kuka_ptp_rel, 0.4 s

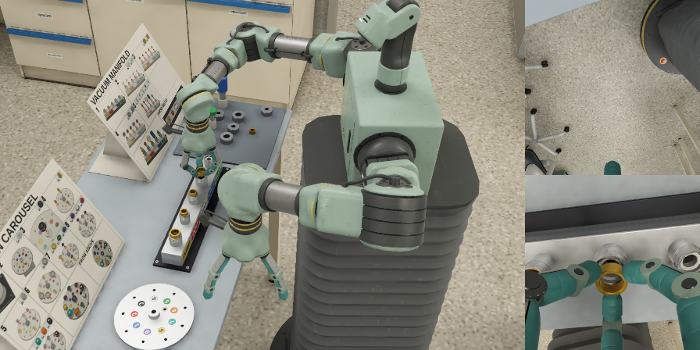R joints 75 39 -86 108 -137 107 -7, 465 -176 953, 0 0 -100, -76 -65 0, 22, tips 0 -19 146, 16 9 146, -17 10 146. L joints -9 126 11 130 -85 80 -72, 326 359 1162, 0 0 -100, 0 -100 0, 142, tips 0 82 147, 71 -41 147, -71 -41 147. Torso joints 456. Base. Camera 298 1178 2190, 0 -73 -68, -100 -1 1

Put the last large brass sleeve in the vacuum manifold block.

R: PTP_REL {A1 -2.71, A2 -0.24, A3 2.81, A4 -0.54, A5 -2.62, A6 2.18, A7 14.70}
R: GRIP(6.8)
